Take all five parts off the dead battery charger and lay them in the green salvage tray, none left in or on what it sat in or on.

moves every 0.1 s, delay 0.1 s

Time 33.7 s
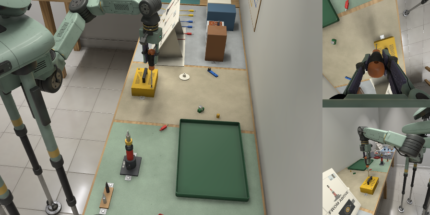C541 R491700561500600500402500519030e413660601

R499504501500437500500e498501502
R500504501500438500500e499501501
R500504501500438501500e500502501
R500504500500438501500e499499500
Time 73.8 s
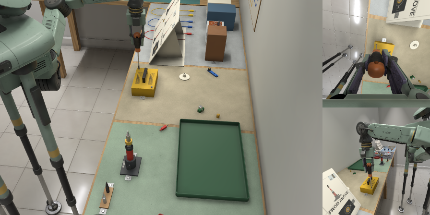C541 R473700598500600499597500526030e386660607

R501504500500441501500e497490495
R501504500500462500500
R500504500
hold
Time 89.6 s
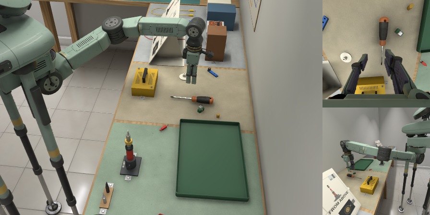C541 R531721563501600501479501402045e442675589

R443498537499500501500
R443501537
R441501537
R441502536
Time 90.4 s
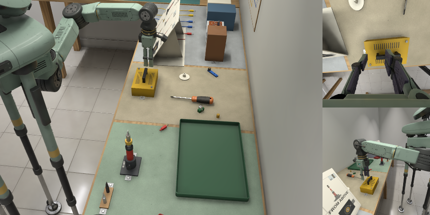C541 R483722592501600500479500402045e394677613

R474511517
R484507511
R490505507
R495502503
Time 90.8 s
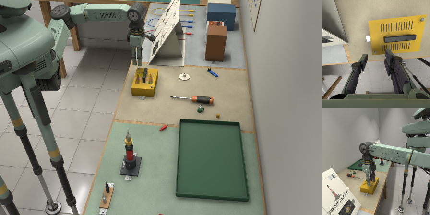C541 R472726598500600500479500402045e384680615

hold
hold
hold
hold
R500510500500500500472
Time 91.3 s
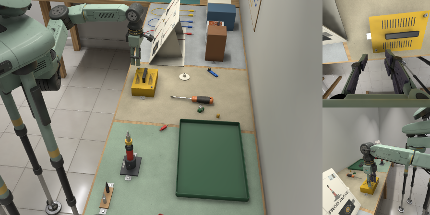C541 R472726598500600500479500402045e384680615

R501519501e500513503
R501522501
R500518500
R500513499
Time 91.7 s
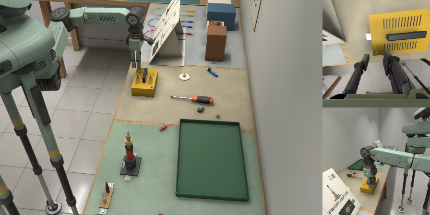C541 R472732599500600500479500402033e384684616

R500508500
R500505500
hold
hold
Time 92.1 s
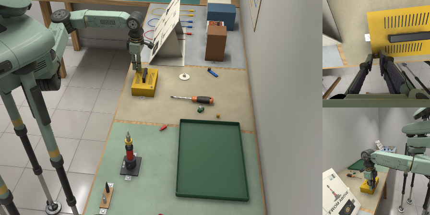C541 R472736599500600500479500402017e384686616

hold
hold
R500500500500500500482
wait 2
R500499500
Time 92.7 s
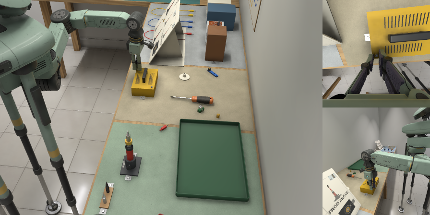C541 R472736599500600500479500402009e384686616

hold
hold
hold
R500498500
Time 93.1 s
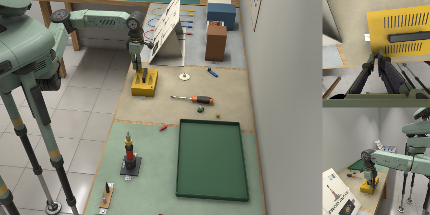C541 R472736599500600500479500402007e384686616

R500496500
R500494500
R500496500
hold
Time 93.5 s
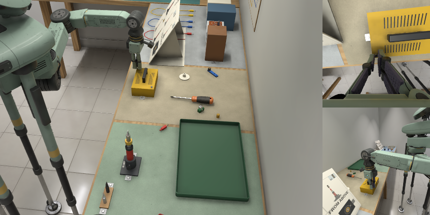C541 R472734599500600500479500402007e384685616

hold
R500485500
R502470497
R510466484
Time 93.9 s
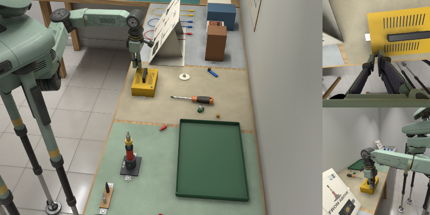C541 R472732599500600500479500402007e384684616

R520473468
R529484455
R535492447
R536497444
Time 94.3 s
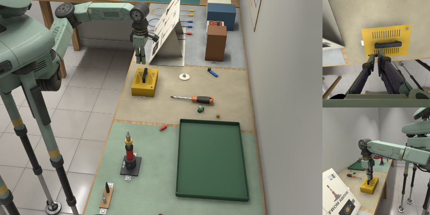C541 R481720584500600500479500402007e400675611

R536499444
R536500444
R536500444
R536500444e549499471
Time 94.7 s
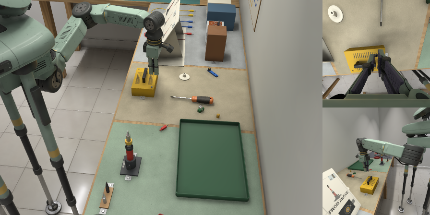C541 R497720560499600500479500402007e422671602

R536500444
R536501443
R536500444
R537500443
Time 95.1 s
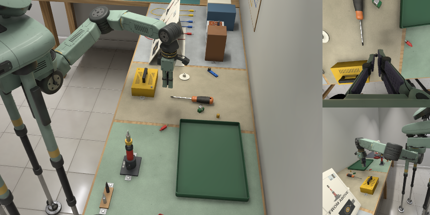C541 R513720537499600500479500402007e443671586

R537500443
R536500444
R537501443
R537504444
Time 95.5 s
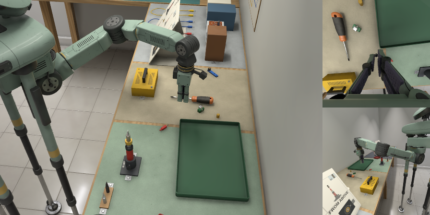C541 R528719513499600500479500402007e459672563

R537507444
R534514449
R530521455
R523526467
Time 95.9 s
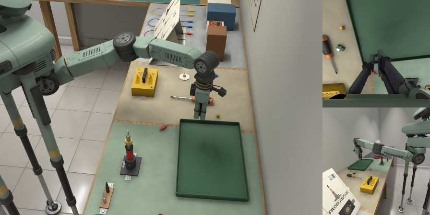C541 R543724490499600500479500402007e469678534

R516528478
R510531488
R505532495
R502531499
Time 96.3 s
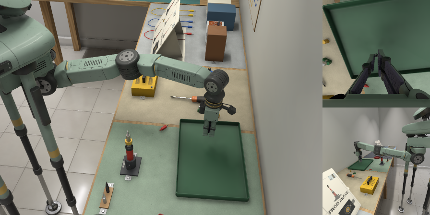C541 R549735481500600500479500402007e471685524

R501526501
R501518501
R500512500
R500506500
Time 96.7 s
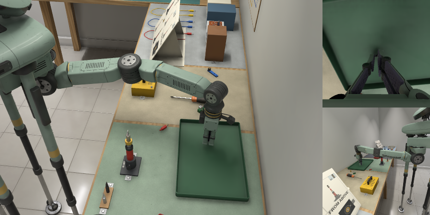C541 R550745481500600500479500402007e471689526

hold
hold
hold
R500500500500500500510
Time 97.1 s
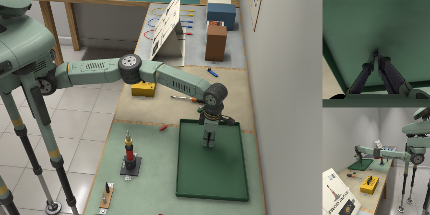C541 R550746481500600500479500402007e471689526

hold
hold
hold
hold
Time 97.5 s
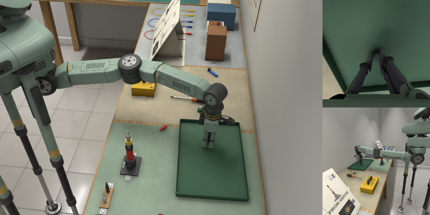C541 R550746481500600500479500402018e471689526

hold
R500486500
R499470501
R495459506
R489458514
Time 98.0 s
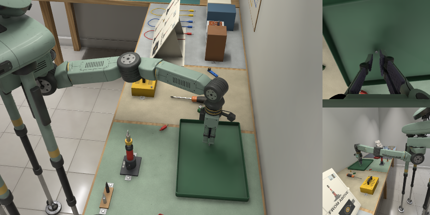C541 R549736482500600500479500402018e471684526

R480460528
R472465539
R466475548
R463485550
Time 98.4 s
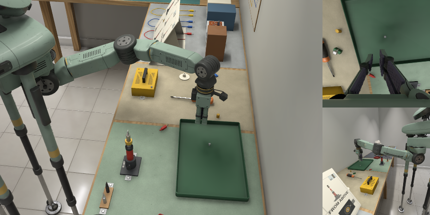C541 R540722494501600500479500402017e467676542

R462493552
R461498552
R461500552
R461501553
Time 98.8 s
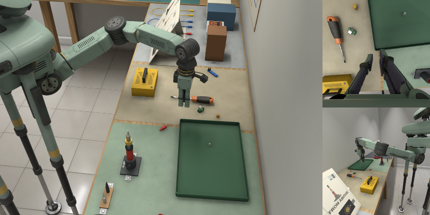C541 R523719515501600500479500402017e456671569

R461501554
R461501554
R462503552e456505542
R462505551e455508538
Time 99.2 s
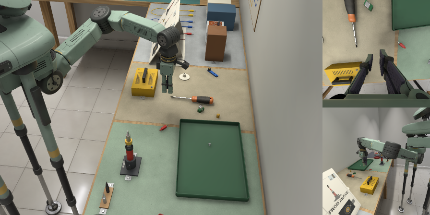C541 R505720540501600500479500402017e433670595

R465509547
R470512541
R478512530
R484510523
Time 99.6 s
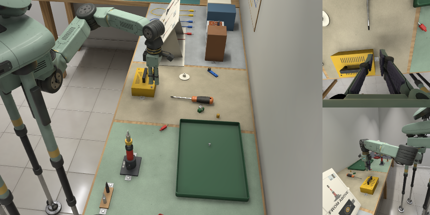C541 R493723556501600500479500402017e419673604

R490506514
R493504509
R497502505
hold
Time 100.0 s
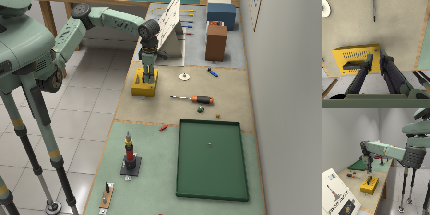C541 R488726561500600500479500402017e412675608

hold
R500500499
hold
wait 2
R500510500
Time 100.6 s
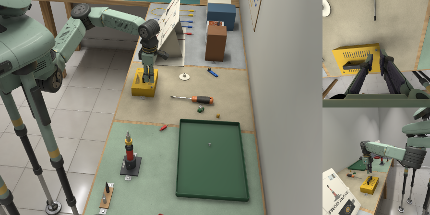C541 R488726561500600500479500402017e412675608

R500519500
R501522500
R501517500
R500513499
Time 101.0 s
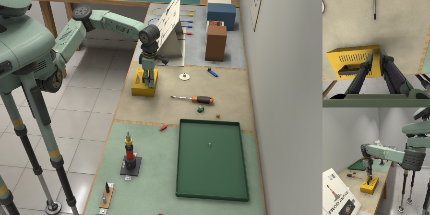C541 R489734561500600500479500402017e412678609

R500509500
R500504500
hold
hold
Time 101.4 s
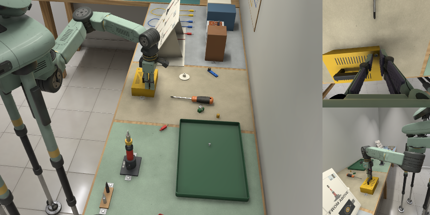C541 R489736561500600500479500402017e412680609

hold
hold
R500500500500500500482
hold
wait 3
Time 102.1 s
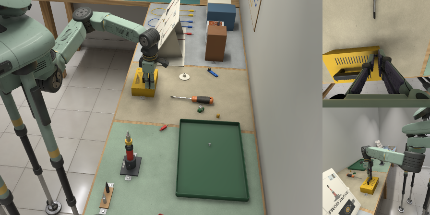C541 R489736561500600500479500402008e412680609

hold
hold
hold
R500499500
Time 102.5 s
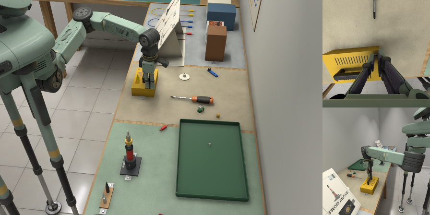C541 R489736561500600500479500402007e412680609

R500497500
R500496500
R500495500
R500496500
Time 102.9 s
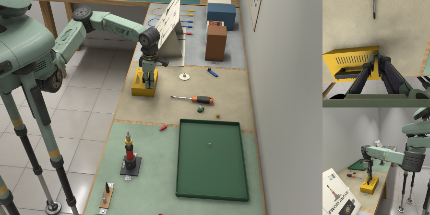C541 R489735561500600500479500402007e412679609

hold
hold
hold
R500486500
R502472498
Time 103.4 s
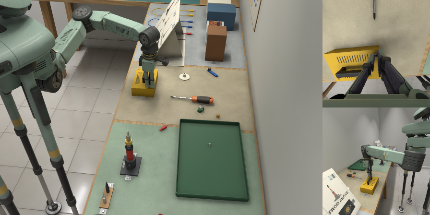C541 R489734561500600500479500402007e412678609

R508467486
R515472471
R523482457
R528491447
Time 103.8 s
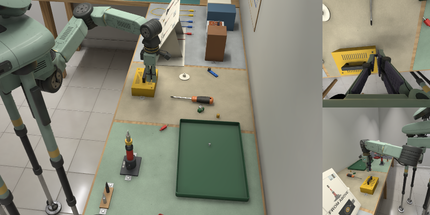C541 R492722555500600500479500402007e417672605

R530498444
R531499444e545498464
R531500443e544501461
R530501444e541502458
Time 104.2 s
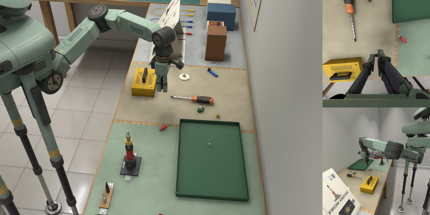C541 R506719530499600500479500402007e442669586

R530501444
R531502443
R531505444
R530510446
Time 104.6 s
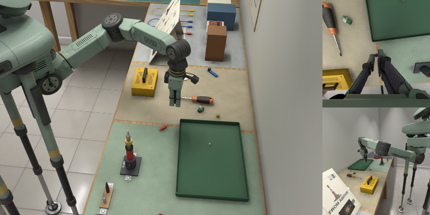C541 R519720506499600500479500402007e457670566

R527517451
R523523459
R517526470
R511528482
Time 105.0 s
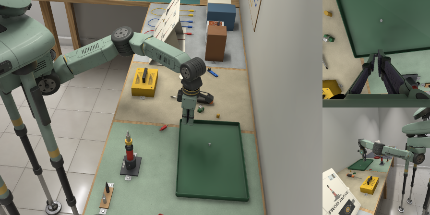C541 R530727486499600500479500402007e466676547

R507530491
R504531496500500499500
R501528498
R500524500
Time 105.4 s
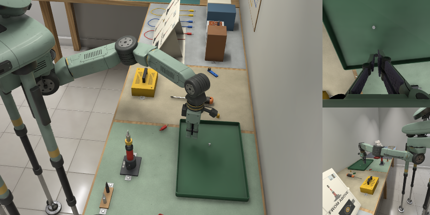C541 R533740483500600500479500402007e468682546

R500517501
R500512501
R500505500
R500502500
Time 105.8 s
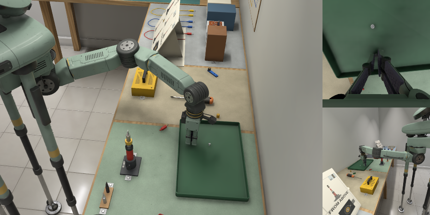C541 R533746483500600500479500402007e468684546

hold
hold
R500500501500500500528
hold
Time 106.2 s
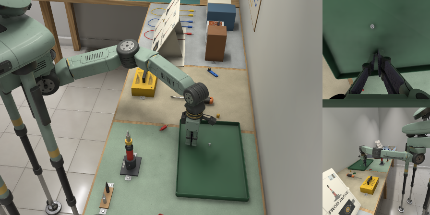C541 R533746483500600500479500402007e468685546

hold
R500500500
hold
hold
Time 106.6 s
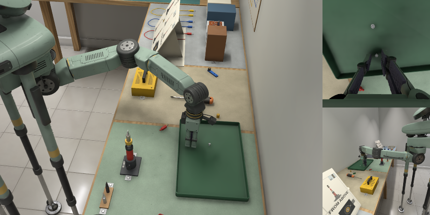C541 R533746483500600500479500402030e468685547

hold
hold
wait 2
R500485500
R499468501
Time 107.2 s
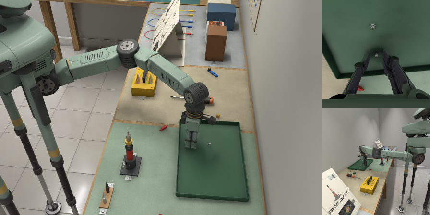C541 R533745483500600500479500402035e468684546

R496457508500504500500
R490456519500509500500
R483460535500516500500
R476465547500522501500
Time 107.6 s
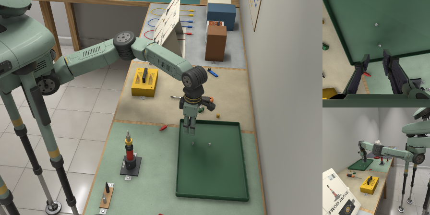C541 R529726491501600500467500406035e464674554

R472477555500525501500
R470488559500527501500
R469495563500528501500
R469499561500526501500
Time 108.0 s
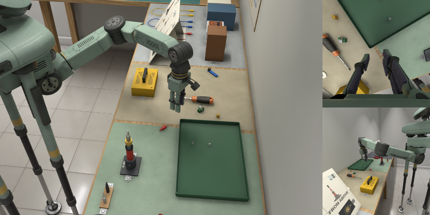C541 R518720511501600500438500422035e455671571

R469501561501526501500
R469501561501526501500
R468501562500526501500e457516544
R469501562500526501500e456517539
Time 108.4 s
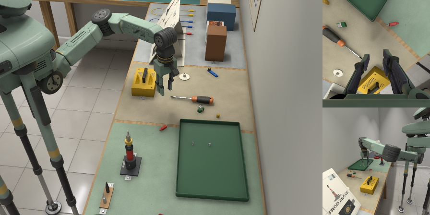C541 R502719540501600500411501455035e433675597

R470502561500526501500e450504533
R470503560500527501500e448499528
R470505557501525501500e452503523
R474507551500521501500e454499517
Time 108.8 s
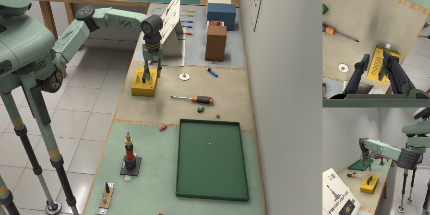C541 R489720565501600500400501491035e412678609

R480507540500515501500e463497511
R485506530501511500500
R491505518501508500500
R495503511500505501500
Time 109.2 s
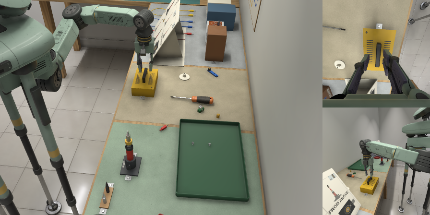C541 R482723578501600500400501509035e400678613

R498501505500502501500
hold
hold
hold
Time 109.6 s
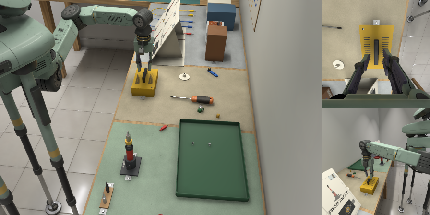C541 R482723580500600500401500511035e399679613

hold
R500510500500501500500
R500519499
R500522499500501500500
R500518500
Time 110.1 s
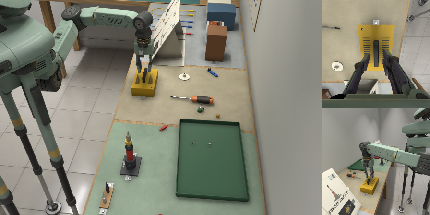C541 R482729579500600500401500512035e399682613

R500513500
R500509500
hold
R500502500
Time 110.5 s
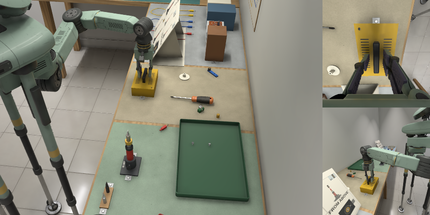C541 R482734579500600500401500512035e399684614

R500500500
hold
R500500500500500500464
R500500500
hold
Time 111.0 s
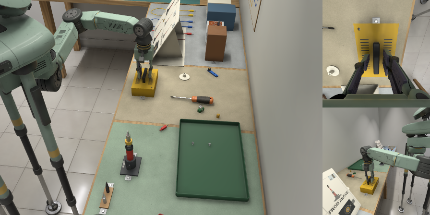C541 R482734579500600500401500512030e399684614

hold
hold
hold
hold
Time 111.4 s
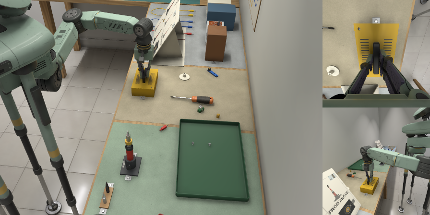C541 R482734579500600500401500512014e399684614

hold
hold
hold
R500485500
R501471497
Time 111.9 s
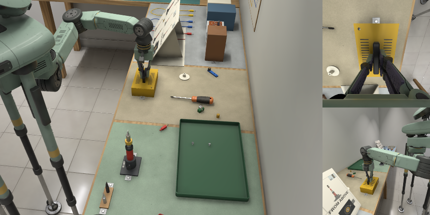C541 R482733579500600500401500512014e399683614

R508466483
R515471466
R522483452
R526492443500499500500
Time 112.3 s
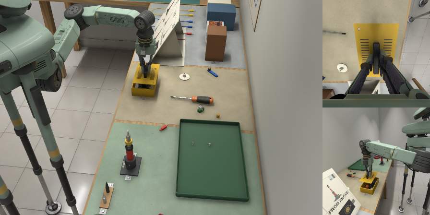C541 R486721570500600500401500512014e409675609

R527498440
R527499441
R528499439
R527500440
